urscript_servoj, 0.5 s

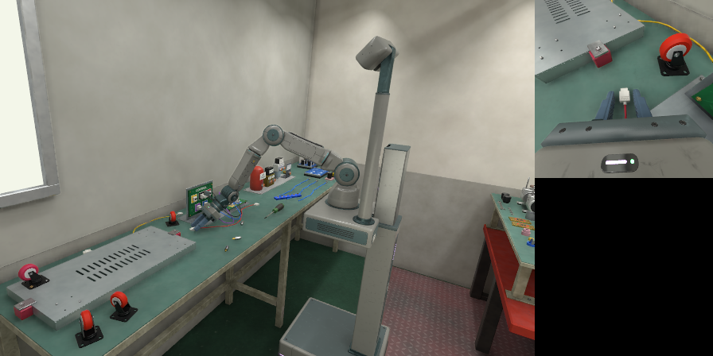R joints -18 63 14 91 127 24 16, 631 416 15, 39 68 -63, 87 -49 1, 33. Torso joints 604. Base. Camera -297 1441 658, 46 -84 -28, -87 -49 6
servoj([-0.3111, 1.0925, 0.2431, 1.5902, 2.2232, 0.4171, 0.2830])
rq_move(179)
set_torso([0.604])
set_base([0.000, 0.000, 0.0000])

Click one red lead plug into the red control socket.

servoj([-0.3098, 1.0873, 0.2459, 1.5919, 2.2195, 0.4123, 0.2871])
rq_move(255)
set_base([0.000, 0.000, 0.0001])
